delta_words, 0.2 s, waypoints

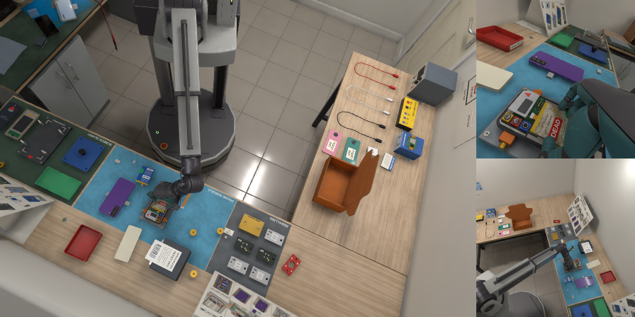R -185 1247 321, -12 94 -32, -91 2 40, 24, tips 17 17 107, 17 77 106, 6 34 80, -8 30 72, -18 32 65. Base. Camera 1272, 10 91 40, 99 -11 0

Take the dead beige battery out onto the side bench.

R left 1 up 1 tipaway 0 close 16t501513496i501490496m500499497r500499496l501500499 B500501500
